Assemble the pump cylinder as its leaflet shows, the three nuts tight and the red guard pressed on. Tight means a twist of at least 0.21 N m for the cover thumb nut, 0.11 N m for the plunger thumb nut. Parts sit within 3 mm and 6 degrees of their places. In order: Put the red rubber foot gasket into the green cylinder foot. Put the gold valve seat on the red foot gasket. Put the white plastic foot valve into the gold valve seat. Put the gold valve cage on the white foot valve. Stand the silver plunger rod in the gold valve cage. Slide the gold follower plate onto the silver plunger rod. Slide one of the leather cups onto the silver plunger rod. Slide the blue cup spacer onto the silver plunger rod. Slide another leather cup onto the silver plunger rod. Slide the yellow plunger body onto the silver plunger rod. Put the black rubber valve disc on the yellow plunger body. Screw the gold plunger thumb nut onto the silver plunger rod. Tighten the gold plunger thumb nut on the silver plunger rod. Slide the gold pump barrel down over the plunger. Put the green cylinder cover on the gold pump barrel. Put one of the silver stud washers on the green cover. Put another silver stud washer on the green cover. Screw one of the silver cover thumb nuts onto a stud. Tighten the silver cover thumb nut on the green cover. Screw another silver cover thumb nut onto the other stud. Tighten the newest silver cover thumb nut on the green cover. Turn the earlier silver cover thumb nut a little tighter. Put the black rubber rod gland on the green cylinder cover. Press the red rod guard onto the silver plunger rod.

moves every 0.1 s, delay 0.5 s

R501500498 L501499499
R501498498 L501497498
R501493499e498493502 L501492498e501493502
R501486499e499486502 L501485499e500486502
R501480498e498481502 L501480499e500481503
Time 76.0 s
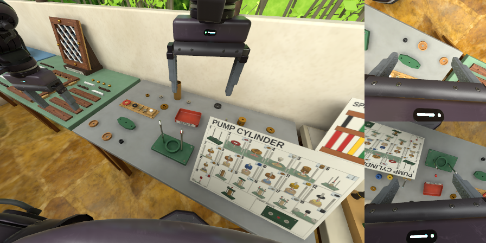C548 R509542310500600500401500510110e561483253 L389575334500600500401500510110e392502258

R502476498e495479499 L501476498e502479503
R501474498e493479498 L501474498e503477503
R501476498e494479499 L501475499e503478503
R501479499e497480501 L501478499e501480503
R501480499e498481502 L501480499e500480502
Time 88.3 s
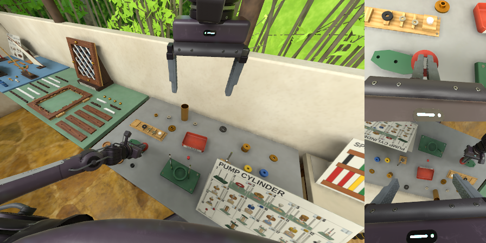C548 R509543310500600500401500511110e560484253 L443659343531571564590501456006e372575252

L539504464500509500500
L543506469500508500500
L545507474500508500500
L543507482500507500500
L538506489500506500500
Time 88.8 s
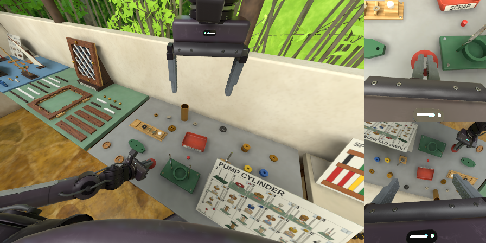C548 R509543310500600500401500511110e560484253 L458659318542571557581500441006e370570249

L529505494500505500500
L518503497500503500500
L509501498
hold
hold
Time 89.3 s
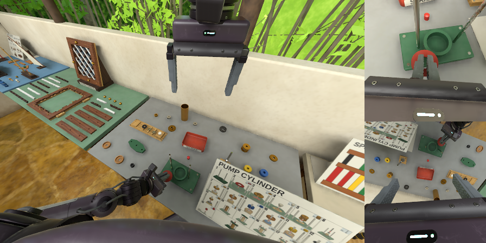C548 R509543311500600500401500511110e560484254 L482663304550571550571500430006e376588245

hold
hold
hold
L501500499
hold
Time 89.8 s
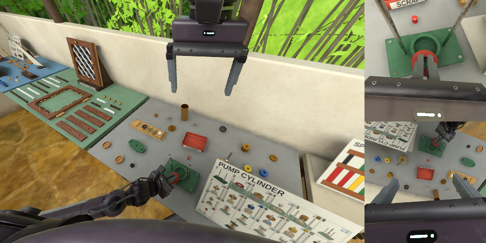C548 R509543311500600500401500510110e560484254 L488664303551571548568500427006e381596244

hold
L505500503
L510501508
L515501512
L517501514
L514503512
L510505508
L506506502
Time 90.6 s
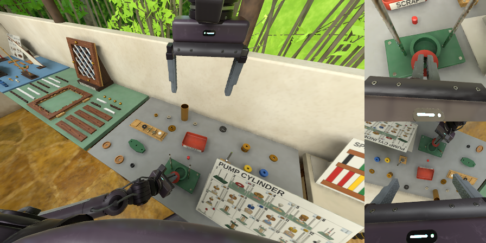C548 R509543311500600500401500511110e560484254 L490665305551571548568500427006e382597245

L502507499
L500508499
L500509499
L501508499
L501507499
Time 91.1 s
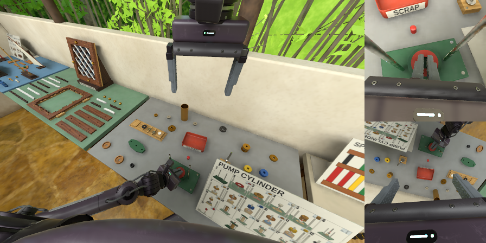C548 R509543310500600500401500510110e560484253 L496667311551571548568500427006e388605247

hold
hold
L501500498500500500495
hold
hold
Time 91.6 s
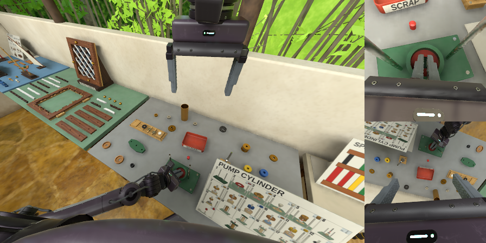C548 R509543310500600500401500510110e560484253 L496672311551571548568500427006e390607247

hold
hold
hold
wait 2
L499493498
L496486495
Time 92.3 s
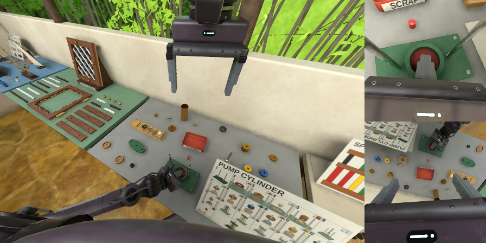C548 R509543310500600500401500511110e560484254 L496672311552571548568500427000e390607247

L491483491500499500500
L485483489500498500500
L475485489500496501500
L465488494500494501500
L462490506501494500500
L463491519501495500538
L467493533500494500500
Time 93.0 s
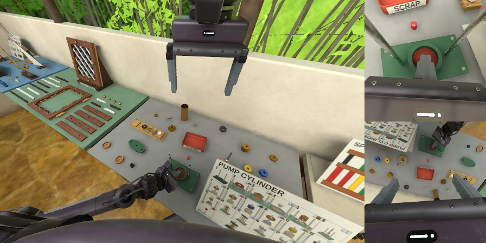C548 R509543310500600500401500510110e560484253 L493666308551571549569500428000e386604247

L472495544500494500500
L479496549500495500500
L485497551500495500500
L491498552500495500500
L496500553500495500500
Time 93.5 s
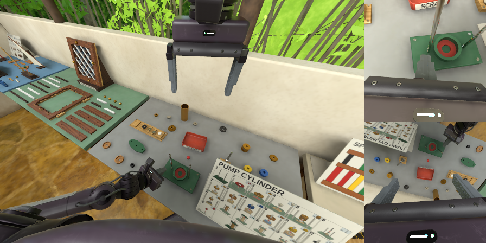C548 R509543311500600500401500511110e560484254 L474661312546571554576500435000e375586247

L501501553500496501500
L505502552500496501500
L509503552500496500500
L512504551500497500500
L516504549501498500500
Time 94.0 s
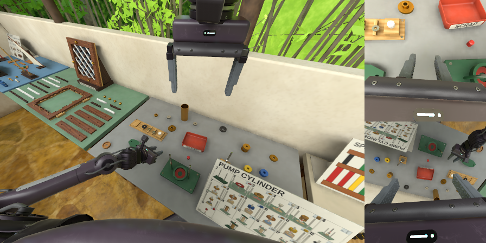C548 R509543310500600500401500510110e560484253 L464660341540571558582500443038e377588254

L519505547501498500500
L520506541500498501500e539511530
L519506534
L515505524501499500500
L510502515501499500500
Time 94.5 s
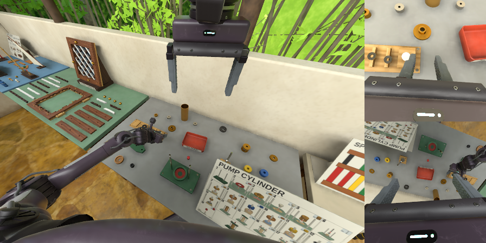C548 R509543310500600500401500510110e560483253 L468662371536571561586500449038e392602268

L504500506
hold
hold
hold
L503505502
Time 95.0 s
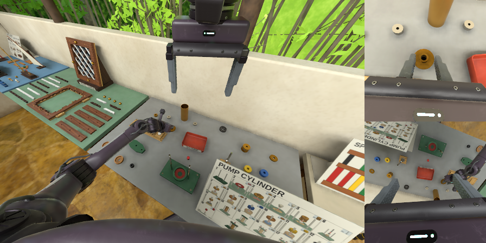C548 R509543310500600500401500510110e560483253 L478666390535571562587500451038e410606283

L504511505
L504515507
L503517506
L502515502
L501511500
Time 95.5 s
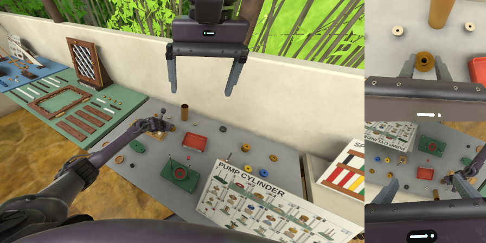C548 R509543310500600500401500511110e560483253 L478666392534571562587500451038e412606285

L500506499
hold
hold
hold
hold
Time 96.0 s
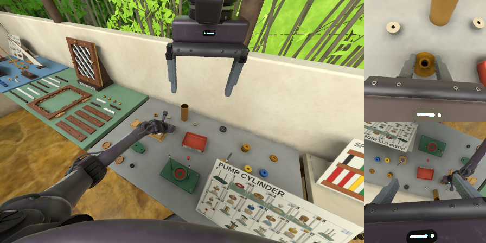C548 R509543310500600500401500510110e560483253 L480675395534571562587500451038e418607287

L501499498500500500475
hold
hold
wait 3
L501498499
L501493499
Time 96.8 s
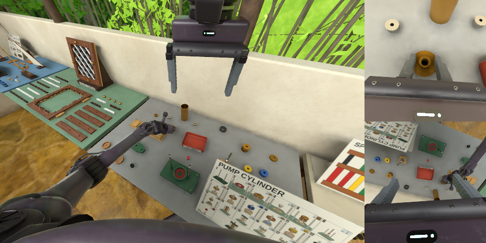C548 R509543310500600500401500511110e560483253 L480676395534571562587500451038e418607287

L500486497
L498481489500501500500
L495480478500503500500
L492478466501505500500
L490478458500506500500e467497475
L488481453500506500500
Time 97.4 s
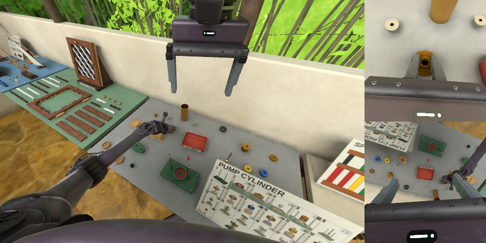C548 R509543310500600500401500510110e560483253 L480675394534571562587500451023e418607287

L488483451500506500500
L489486450500505500500
L490488449500505500500
L490490449500505499500
L491492448500505499500
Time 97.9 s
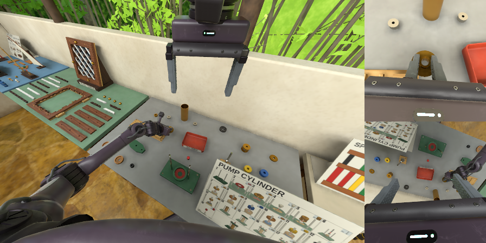C548 R509543310500600500401500510110e560483253 L476664381538571559584500446023e404606278

L492495447500505500500
L494496447500504500500
L497498447500504500500
L501501447500504500500
L507505448500504500500
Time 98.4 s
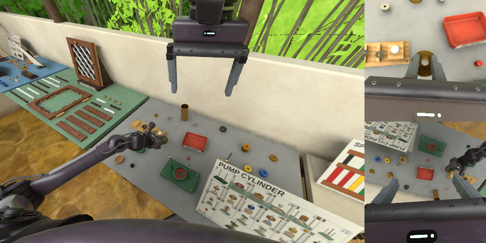C548 R509543310500600500401500511110e560484253 L470657353544571556578500438023e385596262

L514507451500503500500
L523508459500502500500
L531509468500502500500
L535509478500503500500
L535508487
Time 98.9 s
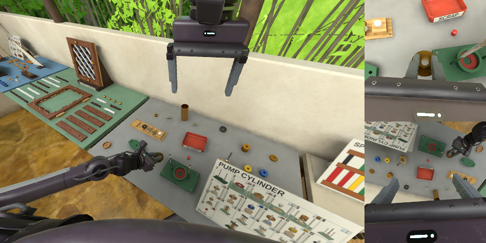C548 R509543310500600500401500511110e560484253 L467656324548571552573500432023e373578251

L528505494500501500500
L519502498500501500500
L509501499
hold
hold
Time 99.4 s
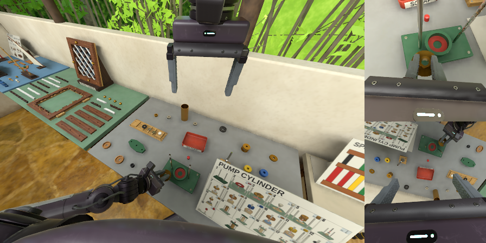C548 R509543311500600500401500511110e560484254 L480661305551571549569500428023e375587245

hold
L505500502
L510500507
L514501511
L515502513
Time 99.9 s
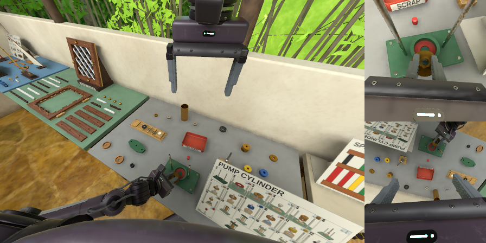C548 R509543311500600500401500510110e560484254 L488663303551571548568500427023e381596244

L514502511
L511502508
L506504504
L502506501e505506497
L501507499e504504496
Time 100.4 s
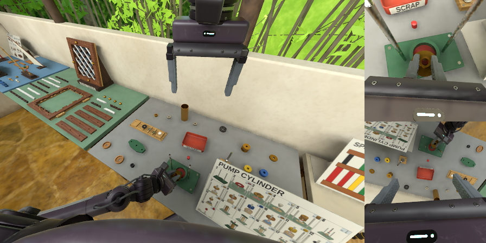C548 R509543311500600500401500510110e560484254 L492664307551571548568500427023e384601245

L500507498e502502499
L501507498
L501506499500500500514
L501503499500500500508
hold
